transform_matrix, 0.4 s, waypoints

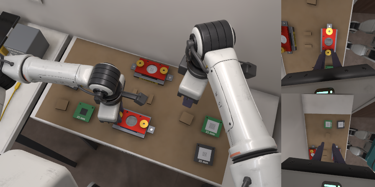R 529 -60 197, 0 0 -100, -100 -6 0, 35. L 421 118 50, 0 -1 -100, -93 -37 0, 24. Camera 252 -98 844, 31 22 -92, 51 -86 -4
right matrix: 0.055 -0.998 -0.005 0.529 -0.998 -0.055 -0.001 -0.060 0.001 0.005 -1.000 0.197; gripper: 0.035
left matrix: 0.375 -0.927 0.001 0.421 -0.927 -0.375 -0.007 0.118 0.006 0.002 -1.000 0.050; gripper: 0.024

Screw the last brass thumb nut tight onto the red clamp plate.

left matrix: -0.528 -0.849 0.004 0.422 -0.849 0.528 0.001 0.121 -0.003 -0.003 -1.000 0.048; gripper: 0.014
